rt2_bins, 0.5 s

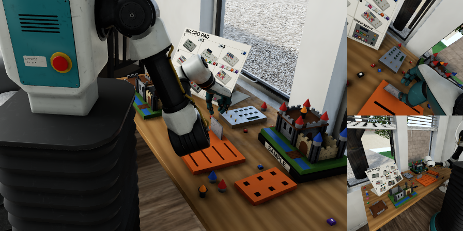R 357 -429 121, 1 1 -100, 48 -88 0, 23, tips 14 28 125, 23 66 125, 6 66 126, -10 40 66, -21 39 59. Base. Camera -746 -357 728, 86 7 -50, 8 -100 0

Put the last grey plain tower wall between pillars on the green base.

0 124 124 125 127 129 122 192 128 128 128 128 128 128 128 128 128 128 128 128 128 128 128 128 128 128
